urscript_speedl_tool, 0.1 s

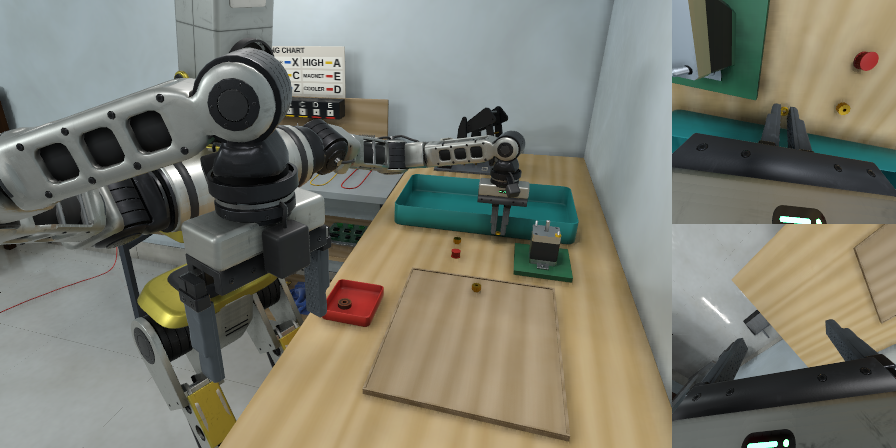R -68 270 361, 0 100 0, 69 0 73, 110. L 386 522 1083, 0 100 0, -94 0 33, 11. Base. Camera 1369, -1 42 91, 100 3 0

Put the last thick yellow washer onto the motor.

speedl(in_tool([0.000, 0.000, 0.000, 0.00, 0.00, 0.00]), a=5) # right
rq_move(0) # right
speedl(in_tool([0.041, -0.092, -0.177, 0.00, 0.00, 0.00]), a=5) # left
rq_move(255) # left
set_base([0.000, 0.000, 0.00])
